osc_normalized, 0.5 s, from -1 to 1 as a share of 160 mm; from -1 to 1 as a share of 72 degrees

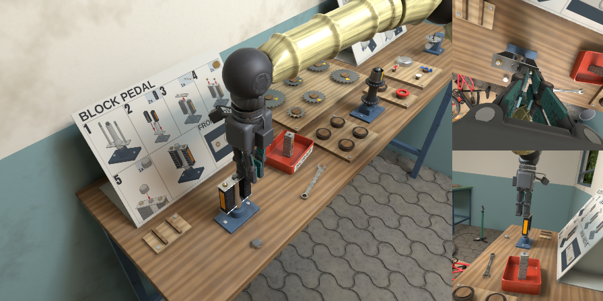R 698 -199 147, 0 -1 -100, -39 -92 1, 9. Camera 525 294 667, 31 -68 -66, -93 -37 -6

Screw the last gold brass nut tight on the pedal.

[-0.006, -0.024, 0.024, 0.002, 0.002, 0.178, 0.57]
